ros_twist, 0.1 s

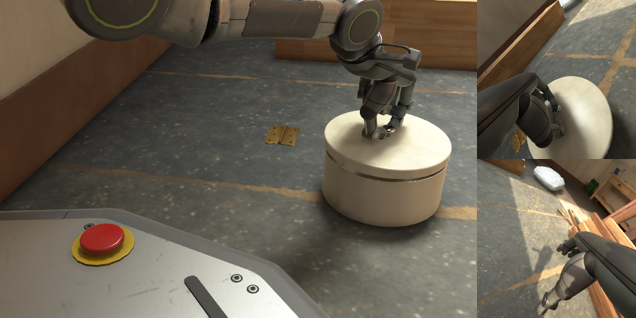R 687 -496 318, 0 0 -100, 100 0 0, 114, tips 18 -13 147, 25 124 148, 5 125 149, -15 125 145, -33 123 122. L 699 364 110, 0 -1 -100, -97 -25 0, 7, tips 21 -37 128, 22 -69 130, 8 -53 75, -12 -51 67, -26 -50 61. Camera 114 -165 520, 43 74 -51, 86 -52 -2

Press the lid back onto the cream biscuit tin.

right_twist: {linear: {x: 0.000, y: 0.000, z: 0.000}, angular: {x: 0.00, y: 0.00, z: 0.00}}
right_gripper: {position: 0.114}
right_thumb: {thumb_x: 0.000, thumb_y: 0.000, thumb_z: 0.000}
right_index: {index_x: 0.000, index_y: 0.000, index_z: 0.000}
right_middle: {middle_x: 0.000, middle_y: 0.000, middle_z: 0.000}
right_ring: {ring_x: 0.000, ring_y: 0.000, ring_z: 0.000}
right_little: {little_x: 0.000, little_y: 0.000, little_z: 0.000}
left_twist: {linear: {x: 0.000, y: 0.000, z: 0.000}, angular: {x: 0.00, y: 0.00, z: 0.00}}
left_gripper: {position: 0.000}
left_thumb: {thumb_x: 0.000, thumb_y: 0.000, thumb_z: 0.000}
left_index: {index_x: 0.000, index_y: 0.000, index_z: 0.000}
left_middle: {middle_x: 0.000, middle_y: 0.000, middle_z: 0.000}
left_ring: {ring_x: 0.000, ring_y: 0.000, ring_z: 0.000}
left_little: {little_x: 0.000, little_y: 0.000, little_z: 0.000}
